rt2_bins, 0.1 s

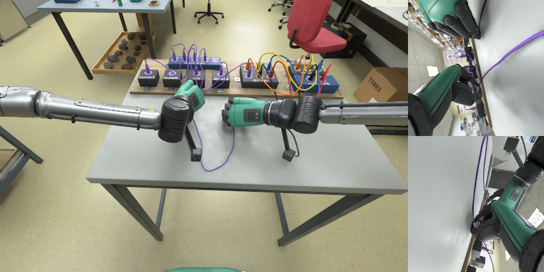R 573 -78 10, 80 23 -55, -23 97 6, 0, tips 13 36 124, 15 60 127, 7 44 66, -10 41 58, -21 40 53. L 592 71 38, 66 51 -55, -64 77 -5, 2, tips 15 -35 124, 15 -59 126, 7 -45 65, -10 -42 57, -22 -41 52. Base. Head 0 40. Camera 161 0 400, 64 0 -77, 0 -100 0

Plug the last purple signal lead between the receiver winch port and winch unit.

0 128 128 130 128 128 127 255 128 128 128 128 128 128 128 128 128 128 128 128 128 128 128 128 128 128 128 128 128 255 128 128 128 128 128 128 128 128 128 128 128 128 128 128 128 128 128 128 128 128
